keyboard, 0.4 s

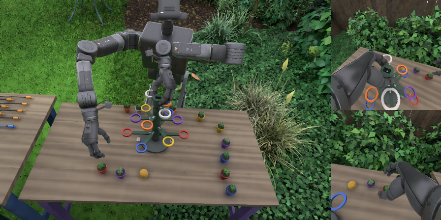R -208 805 483, 41 91 -9, -23 0 -97, 58, tips 15 10 124, 24 83 125, 6 84 125, -10 40 66, -21 39 59. L 15 667 664, -38 86 -34, -66 1 75, 36, tips 15 -21 124, 24 -72 125, 7 -73 125, -10 -43 56, -22 -41 51. Base. Camera 998, 5 74 67, 100 -7 0

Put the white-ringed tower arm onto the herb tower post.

L> f12 i1 q1 x14
